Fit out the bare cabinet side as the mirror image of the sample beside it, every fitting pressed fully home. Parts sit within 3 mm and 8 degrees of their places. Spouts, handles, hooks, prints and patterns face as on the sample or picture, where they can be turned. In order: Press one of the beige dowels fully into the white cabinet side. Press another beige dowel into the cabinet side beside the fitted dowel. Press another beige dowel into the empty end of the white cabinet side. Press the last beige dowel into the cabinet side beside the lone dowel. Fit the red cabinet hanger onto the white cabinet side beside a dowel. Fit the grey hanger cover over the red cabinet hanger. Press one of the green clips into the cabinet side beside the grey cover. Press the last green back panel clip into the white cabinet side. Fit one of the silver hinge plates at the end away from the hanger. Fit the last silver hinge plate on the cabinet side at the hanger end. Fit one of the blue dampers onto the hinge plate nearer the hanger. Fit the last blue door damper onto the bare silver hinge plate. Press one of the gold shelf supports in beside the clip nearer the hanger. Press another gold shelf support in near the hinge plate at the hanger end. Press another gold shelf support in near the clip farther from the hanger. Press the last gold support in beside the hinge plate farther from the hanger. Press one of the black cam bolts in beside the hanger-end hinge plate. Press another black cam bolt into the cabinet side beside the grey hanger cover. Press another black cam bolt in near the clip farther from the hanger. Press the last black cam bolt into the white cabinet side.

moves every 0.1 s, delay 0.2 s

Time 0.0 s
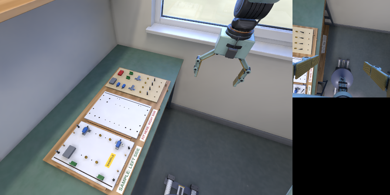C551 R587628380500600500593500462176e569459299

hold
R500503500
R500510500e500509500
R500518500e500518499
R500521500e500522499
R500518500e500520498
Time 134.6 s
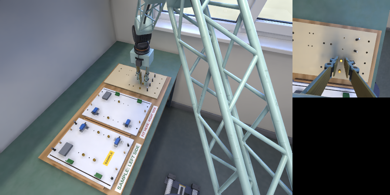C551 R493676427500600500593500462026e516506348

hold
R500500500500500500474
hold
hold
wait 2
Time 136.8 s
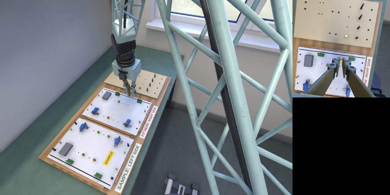C551 R473666385501600502592500462010e502484323

R497509494
R499505499
hold
R500501500
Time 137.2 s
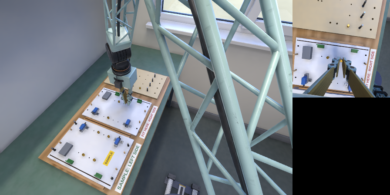C551 R471670379500600500593500462010e499486323

hold
hold
R500503500
R500506500
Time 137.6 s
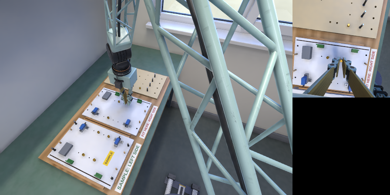C551 R471671379500600500593500462010e500486324

R500508500
R500507500
R500506500
R500506500
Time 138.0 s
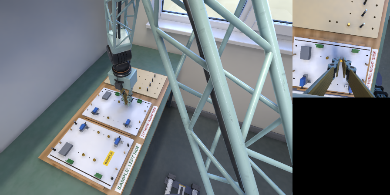C551 R471673379500600500593500462010e499488325

R500509500
R500512500500500500500
R500511500
R500509499
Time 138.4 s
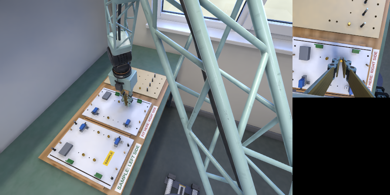C551 R471675379500600500593500462010e498489326

R500507500
R500504500
R500502500
R500500499
R500499500
hold
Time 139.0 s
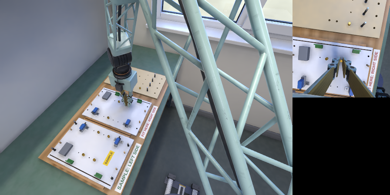C551 R471675379500600500593500462010e498489326

hold
R500499499500500500516
hold
hold
hold
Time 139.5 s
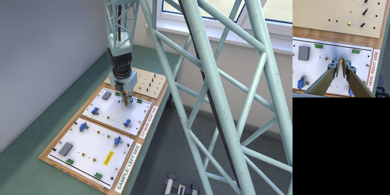C551 R471675379500600500593500462010e498489326

hold
hold
R500497501
R500491501
R504484507
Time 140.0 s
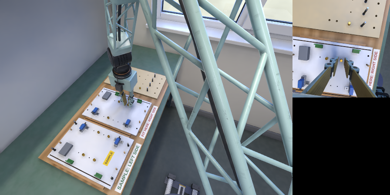C551 R471675379500600500593500462026e498489326

R510479519
R516481531
R519489540
R521497544
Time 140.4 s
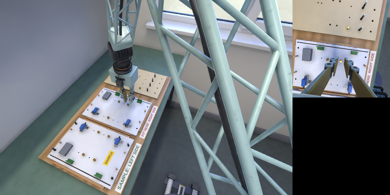C551 R474667385500600500593500462026e504486325

R522501545
R522503543
R519507538
R514510529
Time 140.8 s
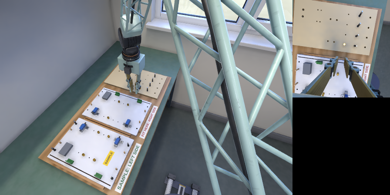C551 R483666404500600499593500462026e511492335

R509512519
R505511510
R502508503
hold
